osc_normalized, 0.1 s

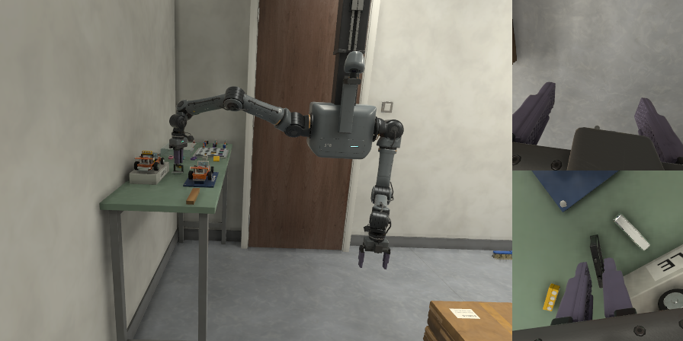R 74 -840 909, 0 0 -100, 94 -34 0, 17. L 450 108 583, 0 0 -100, 0 -100 0, 94. Base. Camera 1813 -384 1325, -97 -3 -25, -4 100 5

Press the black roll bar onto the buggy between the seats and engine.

[-0.001, -0.001, -0.029, 0.000, 0.000, 0.000, 0.64, 0.000, 0.000, 0.000, 0.000, 0.000, 0.000, -1.00, 0.000, 0.000, 0.000]
